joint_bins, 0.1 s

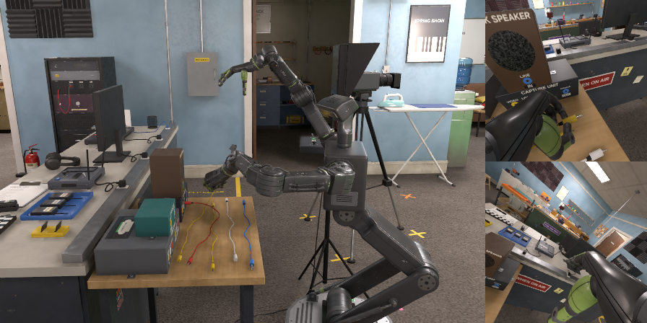R joints 146 9 -90 48 -90 89 -142, 518 -67 1343, 34 0 -94, 94 0 34, 96, tips 15 -12 123, 21 106 124, 4 106 125, -13 107 122, -28 104 102. L joints 100 43 -94 104 63 -59 96, 574 95 917, 14 -48 -87, -96 -26 0, 1, tips 19 -34 106, 19 -55 108, 7 -45 62, -10 -42 55, -22 -42 50. Torso joints 271. Base. Camera 111 1772 1516, 19 -95 -26, -98 -19 -1

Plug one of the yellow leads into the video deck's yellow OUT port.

128 128 128 128 128 128 128 255 128 128 128 128 128 128 128 128 128 128 128 128 128 128 128 133 135 130 138 127 114 141 1 128 126 126 128 130 126 128 128 128 128 128 128 128 128 128 128 128 128 128
